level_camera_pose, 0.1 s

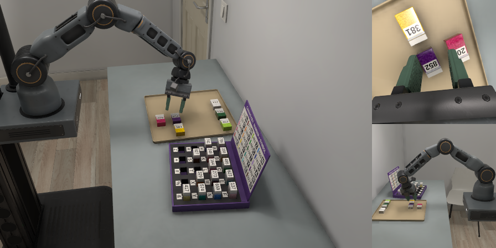R -34 730 1109, -19 91 -37, -98 -18 5, 43. Base. Camera 804, 1 59 81, 100 -2 0
R492683527481591463402482505043 B500500500

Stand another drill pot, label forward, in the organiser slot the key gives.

R491682532489586449401486498043
